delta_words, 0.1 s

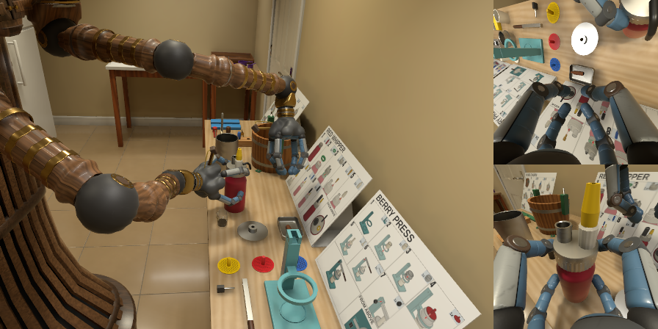R -7 655 1099, 66 32 68, 35 67 -65, 96, tips 0 -58 178, 58 1 178, 5 57 178, -56 -6 178. L 175 582 1057, 8 87 -49, -81 34 47, 35, tips 0 27 178, 27 0 178, 0 -27 179, -27 0 179. Base. Camera 783, 3 47 88, 100 -6 0

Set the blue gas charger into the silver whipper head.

R down 1 tipaway 0 close 15t502520494i472481490m478473491r525523491 L left 11 up 25 away 45 tipaway 2 tipleft 1 open 1t500500500i500500500m500500500r500500500 B500500500
